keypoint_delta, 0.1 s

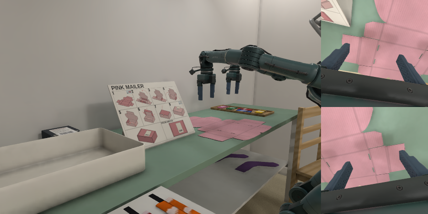R 456 145 1417, -3 100 -3, 70 4 71, 100. L 246 146 1196, 3 100 2, 70 -3 71, 100. Base. Camera 331, 0 17 99, 100 0 0

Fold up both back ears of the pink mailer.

R498518497 L502518502 B500500500
